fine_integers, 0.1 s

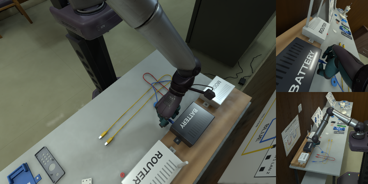R 563 -120 57, 17 -3 -99, -16 -99 0, 10, tips 17 29 107, 18 65 107, 6 44 73, -10 41 63, -22 40 57. Base. Camera 621 -337 621, -38 37 -85, 77 63 -7
56312,-11968,5706,31024,-2570,2656,1014,1724,2900,10667,1756,6467,10732,647,4361,7336,-987,4111,6350,-2202,3984,5743,0,0,0

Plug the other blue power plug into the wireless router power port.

55436,-10502,8243,31043,-2435,2643,998,1701,2867,10650,1712,6445,10722,644,4381,7399,-987,4111,6550,-2102,3984,5843,28,10,1
